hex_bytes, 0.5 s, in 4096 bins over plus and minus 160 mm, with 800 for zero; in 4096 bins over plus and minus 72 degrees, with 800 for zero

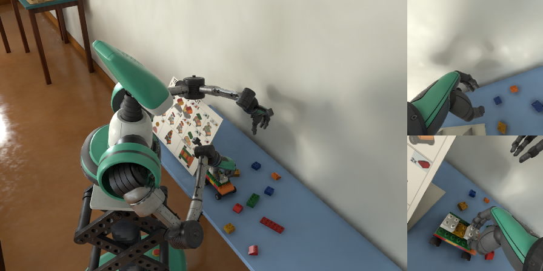R 113 1203 1217, 0 100 -1, 87 0 50, 26, tips 15 25 124, 24 65 126, 6 66 125, -10 42 56, -22 42 51. L 259 1032 1333, -1 100 0, -66 0 -75, 44, tips 15 -17 124, 24 -76 126, 6 -76 125, -10 -40 66, -21 -39 59. Base. Camera 1285, 2 63 78, 100 -3 0

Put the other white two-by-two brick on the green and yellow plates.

7FE7EA834800800800E2980F8067FD7F97F27FD80080080080580E7F18008008008008008008008008008A5800800800800800800800800800800800800800800800800800800
